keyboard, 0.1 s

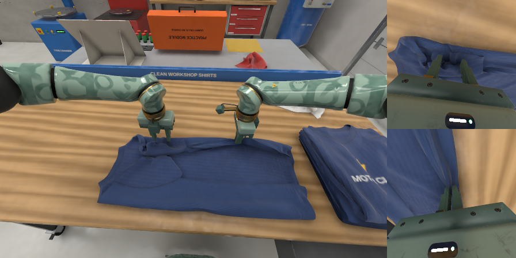R 172 473 361, 1 100 -3, 5 2 100, 5. L -122 459 362, 0 100 2, 100 0 -9, 44. Base. Head 3 49. Camera 1332, 0 75 66, 100 0 0

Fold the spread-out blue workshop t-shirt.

R> x5 L> r3 s2 e3
